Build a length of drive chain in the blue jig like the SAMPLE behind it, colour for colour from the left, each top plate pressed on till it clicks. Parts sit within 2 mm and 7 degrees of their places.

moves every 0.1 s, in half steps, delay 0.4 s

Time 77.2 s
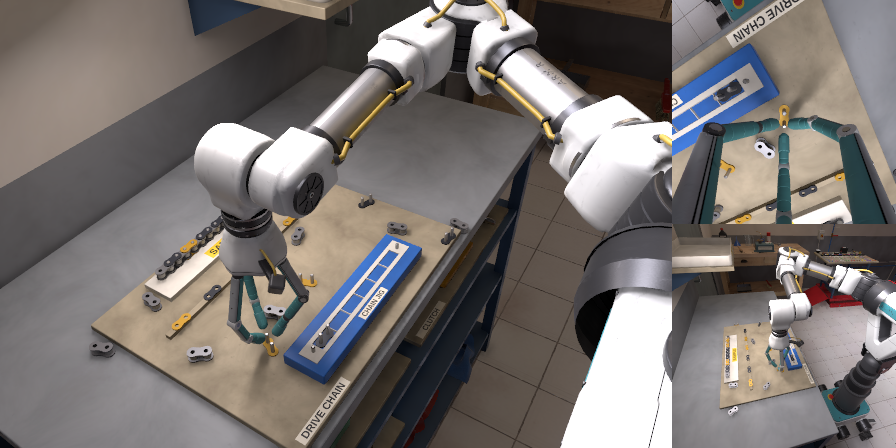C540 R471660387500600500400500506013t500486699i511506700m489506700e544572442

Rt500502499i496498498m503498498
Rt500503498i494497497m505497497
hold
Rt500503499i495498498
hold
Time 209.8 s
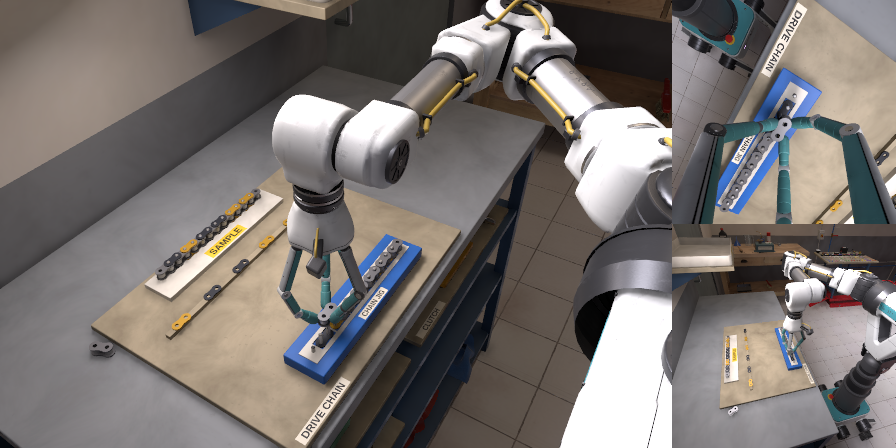C540 R494652388499600500415499552018t500486700i514508700m486508700e562580449

R499498497498502499500
R501502498
R501506498
R501512498
R499516497500502500500
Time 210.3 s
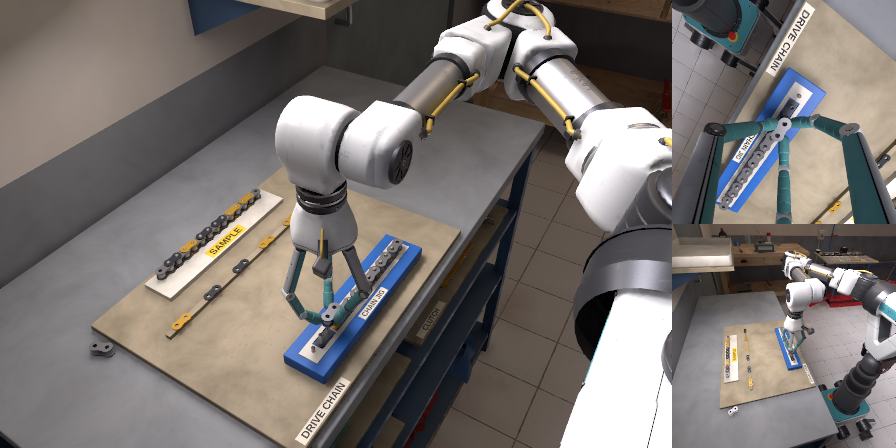C540 R494652388500600500414500551018t500486700i514508700m486508700e562580449

R499522497
R501524498
R501524498
R501516498
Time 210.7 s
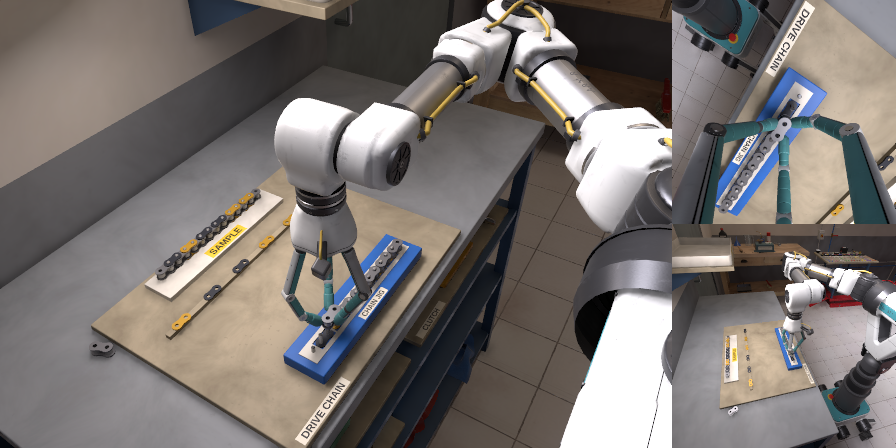C540 R494654388501600500414501551018t500486700i514508700m486508700e562581449

hold
hold
hold
hold
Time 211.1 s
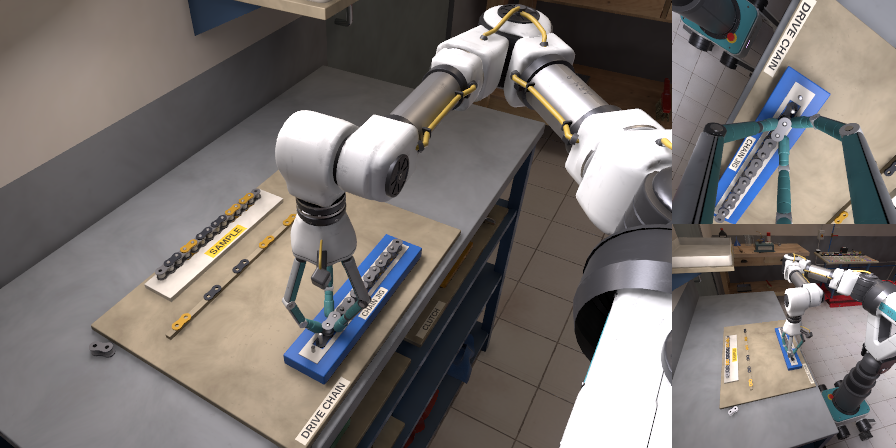C540 R494658388501600499414501552018t500486700i514508700m486508700e562583449

hold
R499500497
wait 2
Rt500504499i498497499m503497499
Rt500501500i500500501m500501500
Rt500499500i501501500m499501500
Rt500498500i502501500m498501500
Rt500498500i503501500m498501500
Rt500497500i503501500m497501500
